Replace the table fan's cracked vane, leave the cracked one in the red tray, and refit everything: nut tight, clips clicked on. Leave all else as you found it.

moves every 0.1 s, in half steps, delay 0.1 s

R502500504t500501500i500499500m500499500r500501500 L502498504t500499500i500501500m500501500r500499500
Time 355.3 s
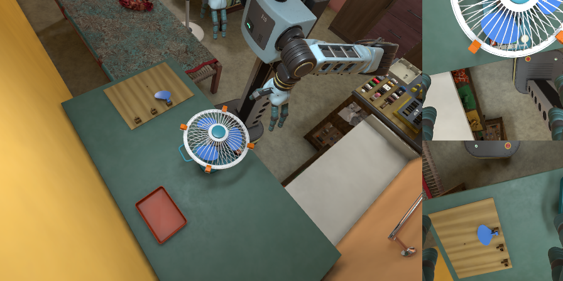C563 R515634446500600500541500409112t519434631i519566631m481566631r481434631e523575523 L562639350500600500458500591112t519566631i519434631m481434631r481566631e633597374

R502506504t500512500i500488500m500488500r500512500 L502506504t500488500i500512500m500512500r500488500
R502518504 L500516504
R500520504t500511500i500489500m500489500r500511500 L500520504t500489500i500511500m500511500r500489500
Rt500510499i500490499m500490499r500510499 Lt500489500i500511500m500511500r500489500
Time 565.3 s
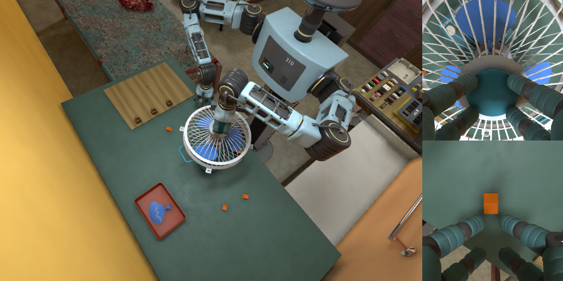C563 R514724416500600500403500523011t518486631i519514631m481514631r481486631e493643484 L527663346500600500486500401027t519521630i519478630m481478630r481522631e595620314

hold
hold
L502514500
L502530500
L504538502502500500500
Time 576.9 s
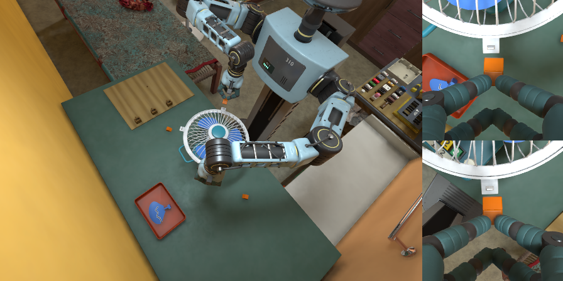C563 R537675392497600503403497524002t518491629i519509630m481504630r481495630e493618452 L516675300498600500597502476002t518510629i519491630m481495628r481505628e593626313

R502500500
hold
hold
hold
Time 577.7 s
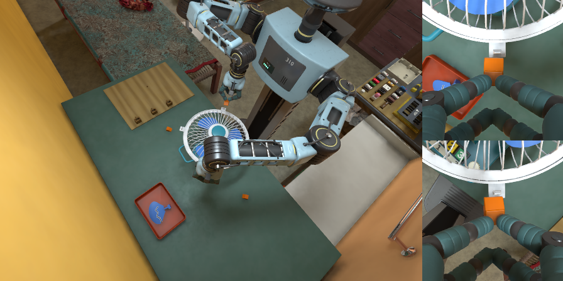C563 R538675391498600502403497524002t518493628i519511631m481504630r481495630e493618451 L515676301497600500597503476002t518510629i519491630m481495628r481505628e592626314

hold
R499508488504498516500 L507506509500498500500
R496518478507494529500 L512512519500496502500
R495522476507494531500 L515516525500494502500
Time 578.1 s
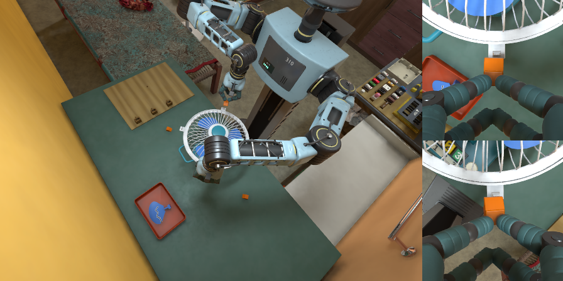C563 R538676390493600503403492523002t518493628i519511631m481504630r481495630e493618449 L516676302497600500597503477002t518510629i519491630m481495628r481505628e593627313

R498522482505496524500 L515516523
R499520492 L510514517500496502500
R500518500 L505514511
L503514508
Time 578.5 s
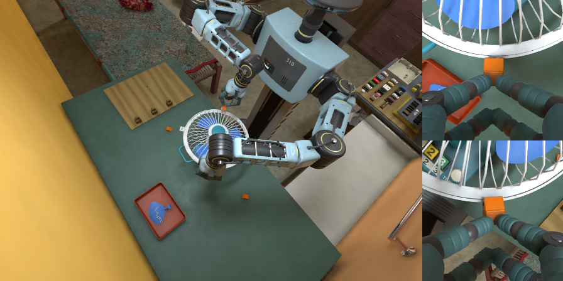C563 R537680387480598506404479520002t518493628i519511631m481504630r481495630e497616440 L518679305496600500598504480002t518510629i519491630m481495628r481505628e596628311

L500512504
L500508502
R502500502
L502500502
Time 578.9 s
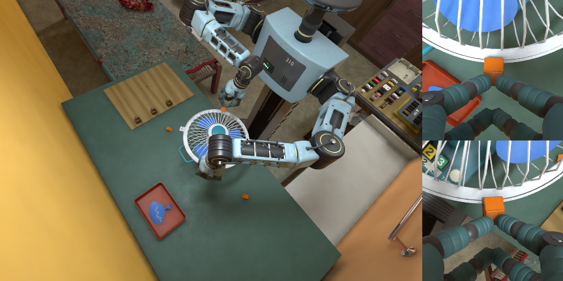C563 R537681387480598506404479520002t518493628i519511631m481504630r481495630e497617440 L518681305496600500598504480002t518510629i519491630m481495628r481505628e596629311

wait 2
R502504502 L502504502
R502510502 L502510502
R502514502 L502514502
R500516502 L502514502
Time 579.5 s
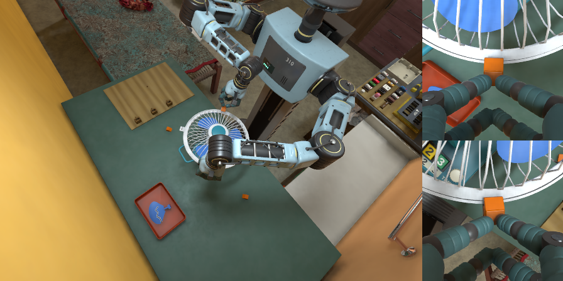C563 R537682387480598506404479520002t518493628i519512631m481504630r481495630e497617440 L518682305496600500598504480002t518510629i519491630m481495628r481505628e596629311

R500518502 L502518502
R500522500 L502522502
R498522500 L500524500
Rt500520487i500455463
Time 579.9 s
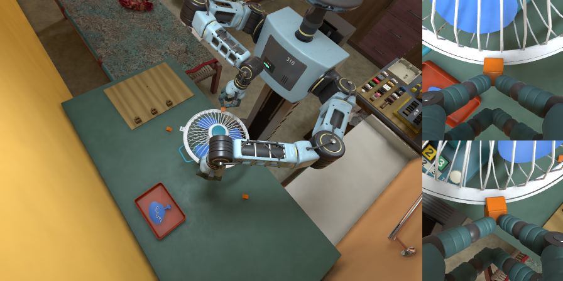C563 R537683388479598504405479521001t518497626i519514632m481504630r481495630e497617439 L518683305495600501598505480002t518509629i519491630m481495628r481505628e596630311

R496518500504500498500
hold
hold
hold
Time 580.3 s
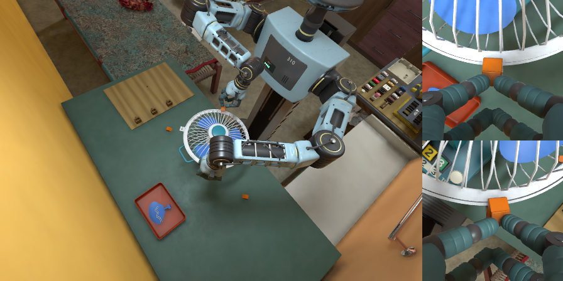C563 R538683388478598504405478521001t518498625i519515632m481504630r481495630e497618439 L518683306495600501598505480002t518509628i519490630m481495628r481505628e596630311

R496510500 L498512500
R496506500 L498504500
R496500500 L498498500
R498496500 L500494500
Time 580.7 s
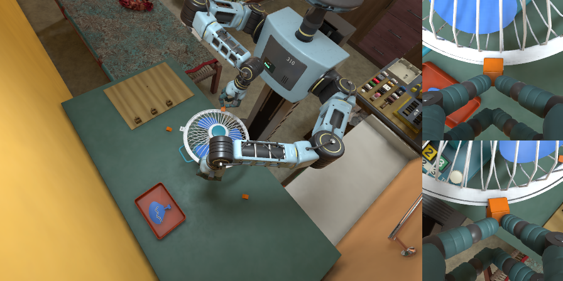C563 R537683387479598505405478521001t518498625i519515632m481504630r481495630e497618439 L518683305495600501598505480002t518510628i519491629m481495628r481505628e596630311

hold
hold
hold
R500498502
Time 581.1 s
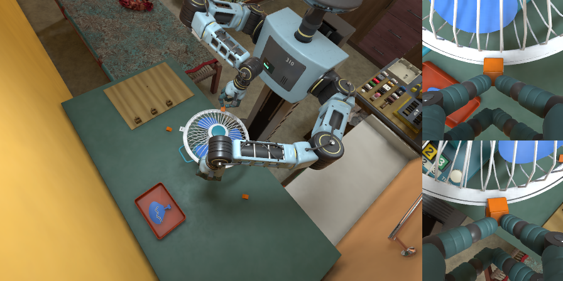C563 R537683387480598506404479520001t518497626i519515632m481504630r481495630e497618439 L518683305496600501598504480002t518510629i519491629m481495628r481505628e596630311

R500496502
hold
hold
hold
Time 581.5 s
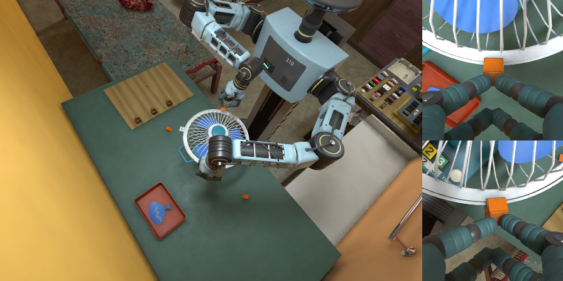C563 R537682387480598506404479520001t518497626i519514632m481504630r481495630e497618439 L518683305496600500598504480002t518510629i519491629m481495628r481505628e597630311

hold
R500494502
R500490502 L500498502
R502490502
R502496502
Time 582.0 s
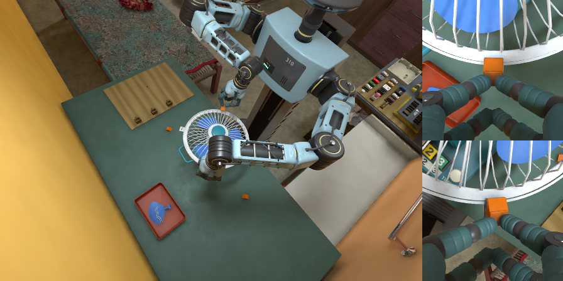C563 R537681387480598506404479520001t518497626i519514632m481504630r481495630e497617440 L518683305496600500598504480002t518510629i519491629m481495628r481505628e597630311

R502504502
R500512502
R500516504 L500504502
R500518504 L502510502
